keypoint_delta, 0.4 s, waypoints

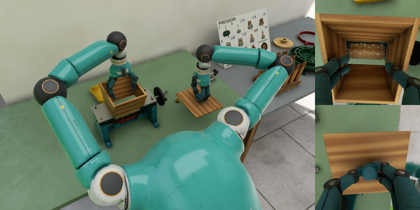R 186 785 855, 1 100 0, 49 0 -87, 12, tips 0 -15 144, 12 16 146, -12 13 146. L -151 700 804, 0 100 0, 88 0 47, 75, tips 0 47 146, 12 -45 147, -12 -46 147. Base. Camera 921, -1 70 71, 100 1 0

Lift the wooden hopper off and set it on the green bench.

R510588500506501490494501511t500520490i500483493m500484493 L499503500505499502497499498t500500500i500500500m500500500
